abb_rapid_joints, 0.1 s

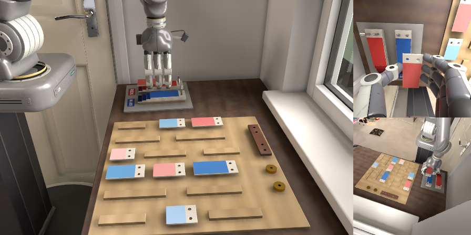R joints 9 16 34 127 -27 48 106, 438 146 108, -1 -2 -100, 10 -99 1, 46, tips 0 -36 176, 30 34 178, 0 34 178, -30 34 178. Torso joints 652. Camera 549 -877 548, -5 86 -50, 100 4 -2
MoveAbsJ [9.2,15.9,33.7,127.3,-26.9,47.6,106.3], vmax, fine, tool0;
g_MoveTo 46.3;
Set_thumb [0.0,-35.6,175.8];
Set_index [30.3,34.3,177.5];
Set_middle [0.0,34.0,178.0];
Set_ring [-30.3,33.7,177.9];
Set_torso [652.0];

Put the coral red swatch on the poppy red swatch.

MoveAbsJ [2.5,20.2,33.1,121.6,-29.8,49.7,111.8], vmax, fine, tool0;
g_MoveTo 31.9;
Set_thumb [0.0,-31.0,174.9];
Set_index [30.3,32.5,177.5];
Set_middle [0.0,31.7,177.7];
Set_ring [-30.3,30.7,177.2];
